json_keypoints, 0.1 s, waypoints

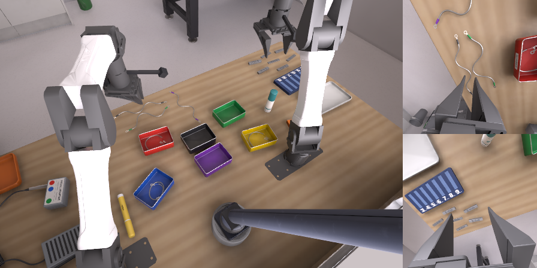R 380 -466 134, -1 0 -100, 24 97 0, 75. L 481 33 72, 11 -4 -99, -84 54 -11, 20. Camera -82 149 646, 48 -31 -82, -53 -85 1
{"right": {"points": [381.7, -466.1, 254.2, 368.8, -512.0, 134.3, 391.9, -420.1, 134.1]}, "left": {"points": [468.3, 38.0, 191.4, 464.7, 43.2, 70.0, 497.8, 22.0, 74.5]}}

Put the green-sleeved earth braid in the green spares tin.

{"right": {"points": [381.3, -474.8, 254.3, 368.9, -521.0, 134.5, 392.4, -429.5, 134.0]}}
